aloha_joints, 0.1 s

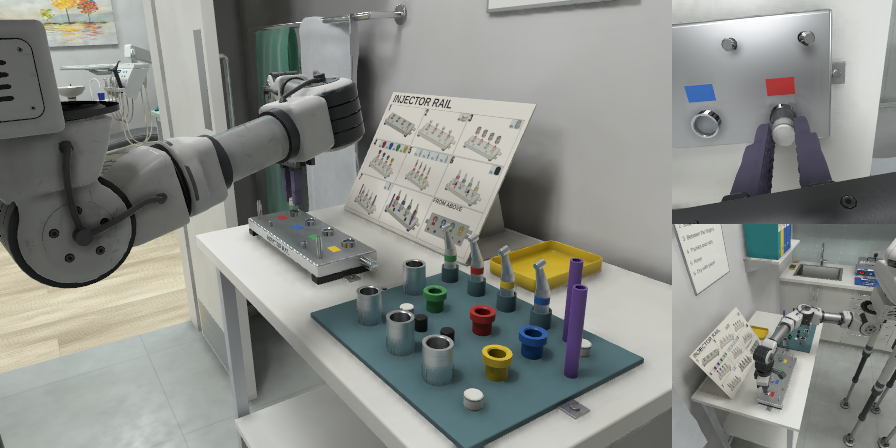R joints -2 99 -92 70 -80 91 -108, 738 380 68, 0 0 -100, 0 100 0, 19. Torso joints 610. Base. Camera 155 -544 370, 57 76 -32, 79 -61 -5
[-0.037, 1.735, -1.614, 1.222, -1.404, 1.588, -1.883, 0.17, 0.610, 0.000, 0.000, 0.000]

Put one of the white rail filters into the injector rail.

[-0.037, 1.732, -1.616, 1.222, -1.406, 1.585, -1.884, 0.13, 0.610, 0.000, 0.000, 0.000]
